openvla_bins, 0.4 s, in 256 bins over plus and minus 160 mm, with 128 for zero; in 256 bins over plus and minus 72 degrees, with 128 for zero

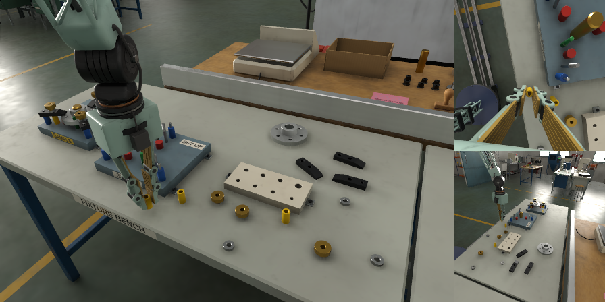R -195 110 762, 5 81 58, 74 -42 53, 18. Base. Camera 579, -5 -81 -58

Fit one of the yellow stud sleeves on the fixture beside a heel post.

127 55 131 128 131 130 13 128 128 128
